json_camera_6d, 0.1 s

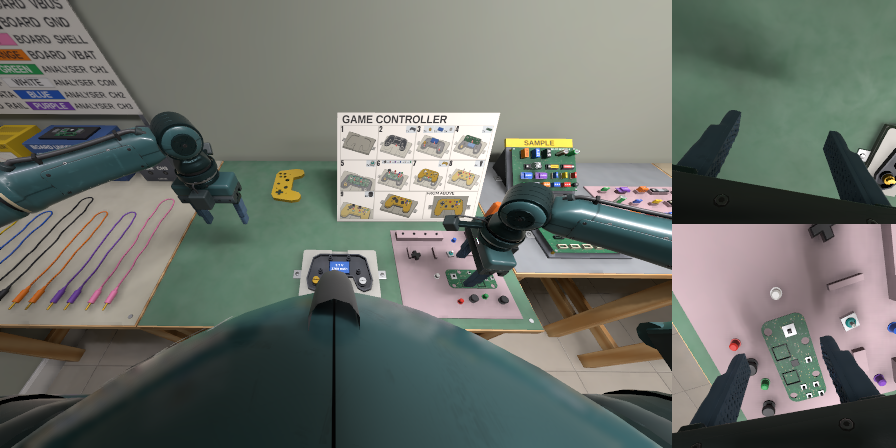R 303 102 522, 0 62 78, 11 -78 62, 64. L -259 -14 530, 0 62 78, 100 0 -1, 75. Base. Head 0 52. Camera 535, 0 -62 -78
{"right": {"position": [0.303, 0.102, 0.522], "rotation": [-0.994, -0.088, 0.071, 0.113, -0.777, 0.619], "gripper": 0.064}, "left": {"position": [-0.259, -0.014, 0.530], "rotation": [0.005, -0.784, 0.621, 1.000, 0.003, -0.005], "gripper": 0.075}, "base": [0.000, 0.000, 0.000], "head": [-0.006, 0.900]}

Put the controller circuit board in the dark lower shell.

{"right": {"position": [0.339, 0.105, 0.529], "rotation": [-1.000, -0.007, 0.013, 0.014, -0.782, 0.623], "gripper": 0.064}, "left": {"position": [-0.259, -0.014, 0.530], "rotation": [0.005, -0.784, 0.621, 1.000, 0.003, -0.005], "gripper": 0.075}, "base": [0.000, 0.000, 0.000], "head": [-0.006, 0.900]}
